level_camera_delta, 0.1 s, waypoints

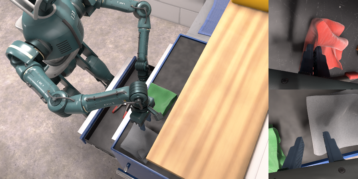R -68 977 408, 3 99 -15, -49 -11 -86, 37. L -75 1368 754, 10 91 -40, -48 -31 -82, 4. Base. Camera 1417, -10 86 50, 99 12 0

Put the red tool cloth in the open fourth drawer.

R500500500 L512522520491500505496 B500500500
